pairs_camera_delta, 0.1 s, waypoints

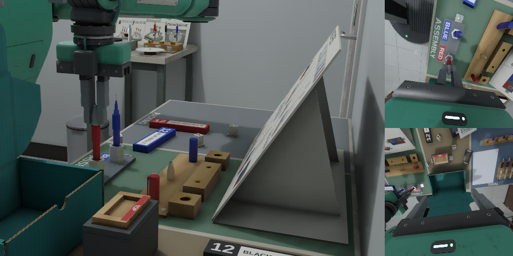R -171 -141 509, -4 96 29, -24 27 -93, 110. L -162 -20 817, -4 96 29, 98 9 -18, 12. Camera 1156, 4 -96 -28

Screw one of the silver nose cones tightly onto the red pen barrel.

R: position x=+0 y=+0 z=+0 rotation rx=-0.1 ry=+0.0 rz=+0.0 | L: position x=-1 y=+0 z=-1 rotation rx=-0.2 ry=-0.6 rz=+0.0 grip=+14
